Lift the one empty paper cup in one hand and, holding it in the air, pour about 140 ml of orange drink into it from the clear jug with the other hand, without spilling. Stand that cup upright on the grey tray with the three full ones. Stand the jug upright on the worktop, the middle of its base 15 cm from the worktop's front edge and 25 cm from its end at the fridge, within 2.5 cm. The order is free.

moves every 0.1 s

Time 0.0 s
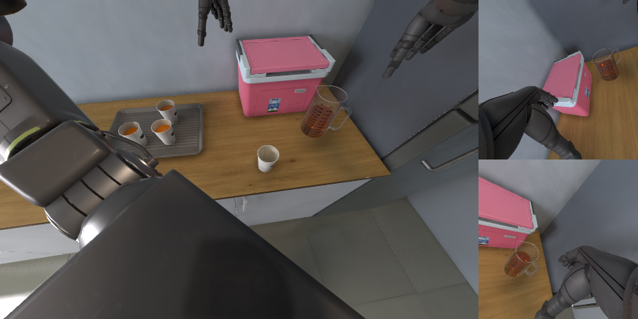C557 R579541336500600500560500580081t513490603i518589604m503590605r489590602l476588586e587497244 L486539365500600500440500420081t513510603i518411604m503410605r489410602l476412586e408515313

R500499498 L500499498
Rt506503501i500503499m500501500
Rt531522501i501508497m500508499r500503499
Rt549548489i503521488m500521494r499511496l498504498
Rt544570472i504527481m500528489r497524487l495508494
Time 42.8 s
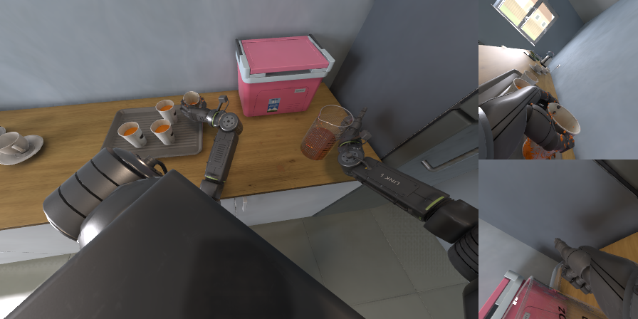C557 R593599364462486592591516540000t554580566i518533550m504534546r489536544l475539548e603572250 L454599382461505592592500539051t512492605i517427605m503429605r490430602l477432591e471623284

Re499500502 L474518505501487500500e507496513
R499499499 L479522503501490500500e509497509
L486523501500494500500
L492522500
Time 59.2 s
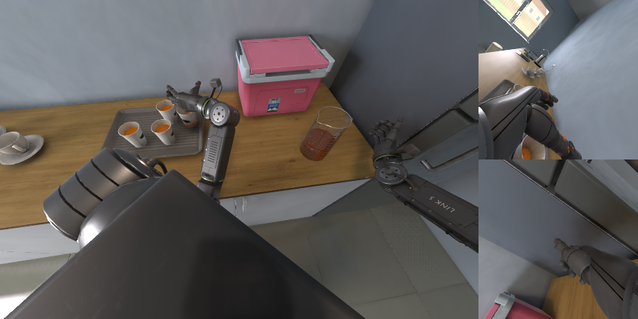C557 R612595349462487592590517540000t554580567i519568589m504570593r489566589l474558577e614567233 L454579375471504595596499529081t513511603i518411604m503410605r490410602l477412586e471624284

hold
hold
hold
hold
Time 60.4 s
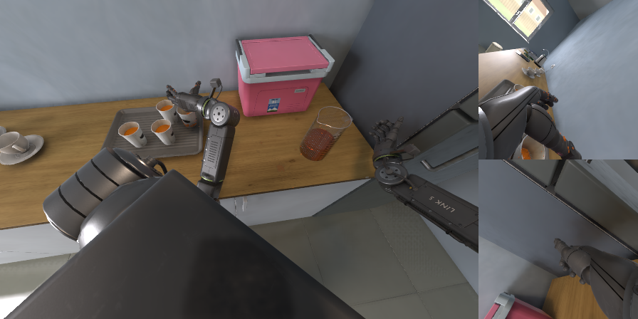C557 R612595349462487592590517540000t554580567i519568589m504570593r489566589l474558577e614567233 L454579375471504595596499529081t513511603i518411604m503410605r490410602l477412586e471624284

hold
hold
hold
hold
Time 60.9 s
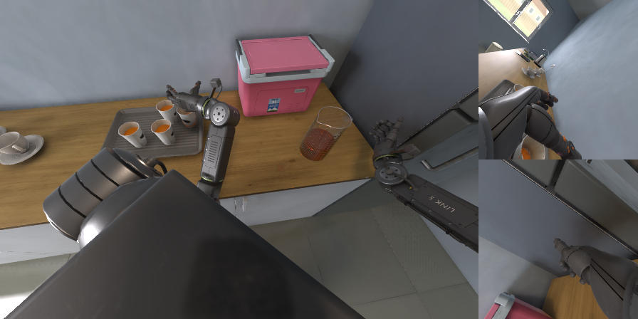C557 R612595349462487592590517540000t554580567i519568589m504570593r489566589l474558577e614567233 L454579375471504595596499529081t513511603i518411604m503410605r490410602l477412586e471624284

hold
hold
hold
hold
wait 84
done
